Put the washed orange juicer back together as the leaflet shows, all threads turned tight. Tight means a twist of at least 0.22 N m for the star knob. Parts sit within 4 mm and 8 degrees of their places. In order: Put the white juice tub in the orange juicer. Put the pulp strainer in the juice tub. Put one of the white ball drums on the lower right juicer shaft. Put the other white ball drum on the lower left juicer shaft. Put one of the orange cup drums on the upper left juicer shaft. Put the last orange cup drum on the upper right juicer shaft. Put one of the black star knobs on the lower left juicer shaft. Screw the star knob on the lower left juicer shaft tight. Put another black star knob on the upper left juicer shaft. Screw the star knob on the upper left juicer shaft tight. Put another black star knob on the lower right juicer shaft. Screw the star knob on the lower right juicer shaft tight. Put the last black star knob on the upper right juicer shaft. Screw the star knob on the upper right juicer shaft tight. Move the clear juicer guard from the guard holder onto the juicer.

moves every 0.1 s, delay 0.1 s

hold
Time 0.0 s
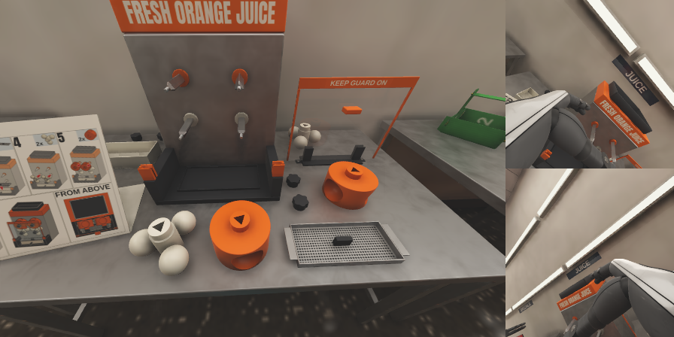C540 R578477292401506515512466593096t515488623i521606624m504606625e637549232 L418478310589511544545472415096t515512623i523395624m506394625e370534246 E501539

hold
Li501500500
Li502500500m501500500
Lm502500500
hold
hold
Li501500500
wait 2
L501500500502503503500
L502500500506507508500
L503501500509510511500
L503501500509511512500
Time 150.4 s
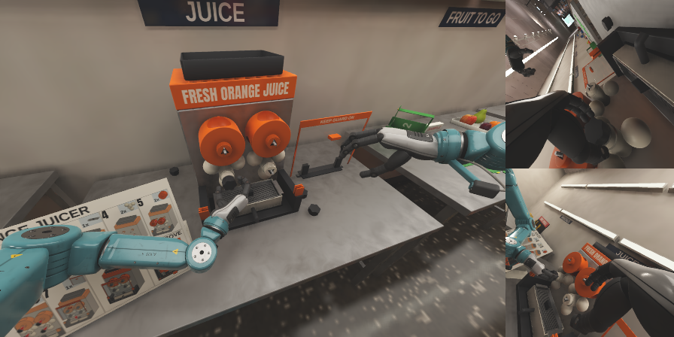C540 R565562332450582529429442541057t516511624i524582625m506583625e635547246 L485597348471500596407524472056t516489624i524419625m506417625e407579285 E503539

L505495476493501500500
L501489482486502500500
L496486491483502500500
L493485497482503500500e485475505
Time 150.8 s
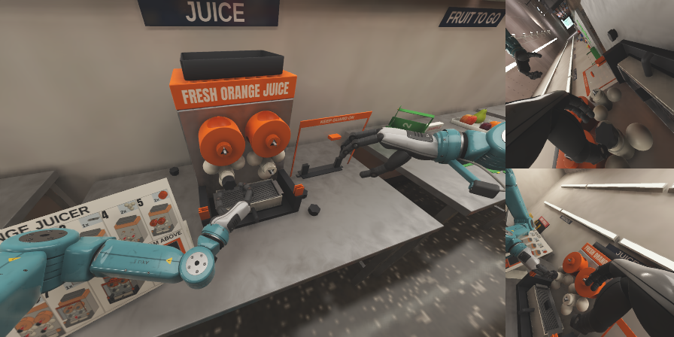C540 R565562332450582529429442541057t516511624i524582625m506583625e635547246 L486595339472510596407521471053t515487624i524419625m507419625e406580284 E503539

L490484501481503500500e483469506
L488483503481503500500e481466504
L485483504481503499500
L481482504481503499500
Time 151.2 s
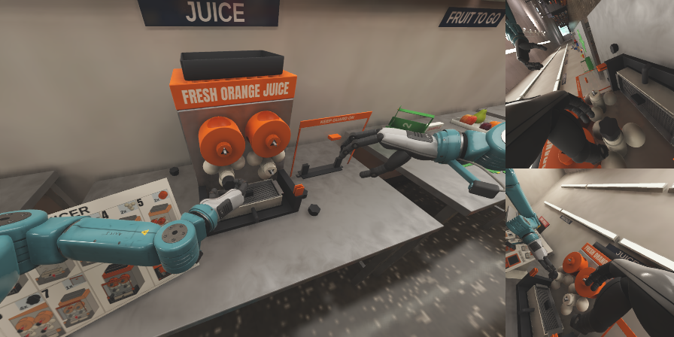C540 R565562332450582529429442541057t516511624i524582625m506583625e635547246 L482589339477536590405513470053t515487624i524419625m507419625e399568286 E503539

L477481505481503499500
L474481505480502499500
L469480504480502498500
L465479504481502497500
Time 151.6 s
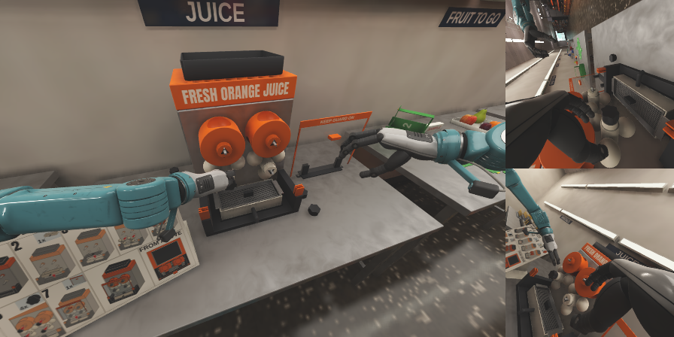C540 R565562332450582529429442541057t516511624i524582625m506583625e635547246 L473582340480560578404506472053t515487624i524419625m507419625e388552283 E503539

L461479503481502496500
L457479503481501495500
L453479502481501493500
L450479501482502492500
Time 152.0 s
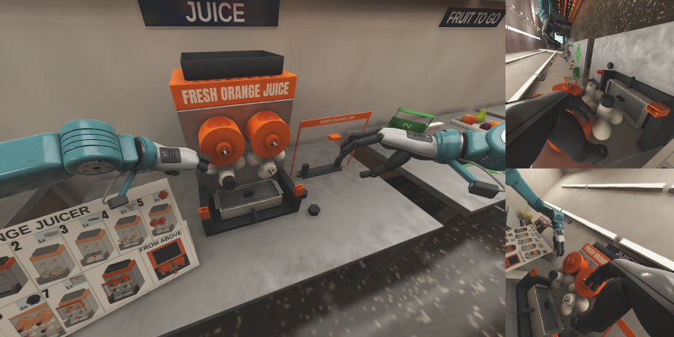C540 R565562332450582529429442541057t516511624i524582625m506583625e635547246 L457574341486579559404503473053t515487624i524419625m507419625e378541271 E503539

L449479500483503491500
L448480498484503490500
L448481497486504489500
L447483496488504488500
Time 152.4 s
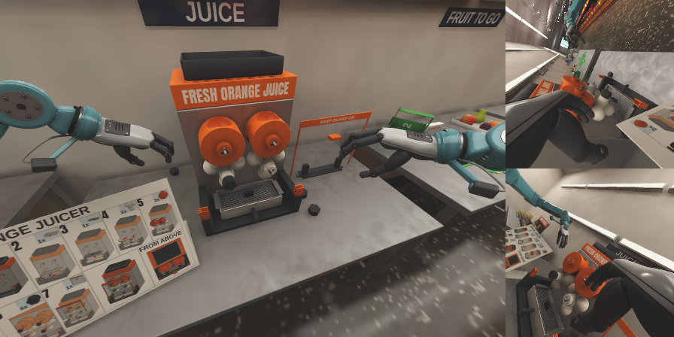C540 R565562332450582529429442541057t516511624i524582625m506583625e635547246 L435565341499592538404509475053t515487624i524419625m507419625e373539262 E503539

L447484495490503487500
L447485494491503487500e498497495
L447486492492502486500
L447486490493501486500
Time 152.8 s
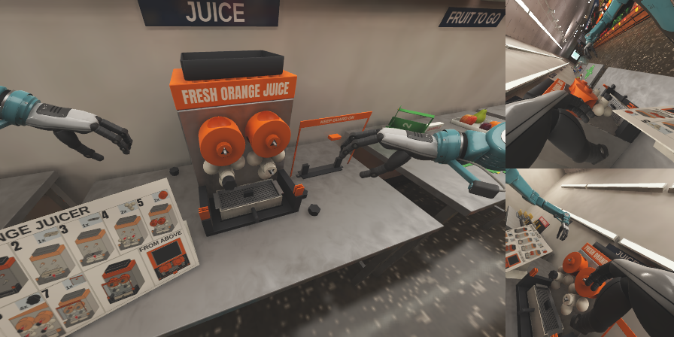C540 R565562332450582529429442541057t516511624i524582625m506583625e635547246 L413557338519595523406524477053t515487624i524419625m507419625e372538258 E503539

L447488489495501486500
L449489488496500486500
L459492490497500488500
L471495493497500492500
